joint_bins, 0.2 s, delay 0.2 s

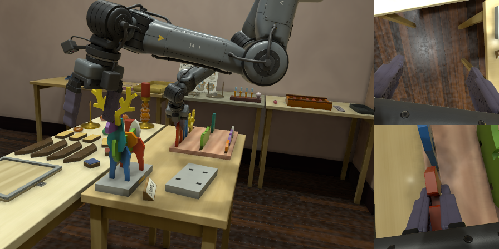R joints 18 25 -50 63 -23 -81 -27, 407 -346 85, 0 -59 -81, -100 1 0, 16. L joints 1 4 11 105 58 -97 93, 424 400 284, 22 1 -98, -33 -94 -8, 94. Torso joints 736. Base. Camera 77 986 452, 21 -94 -25, -97 -23 6

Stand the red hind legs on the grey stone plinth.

126 130 132 134 125 124 128 0 128 128 128 128 128 128 128 255 128 128 128 128
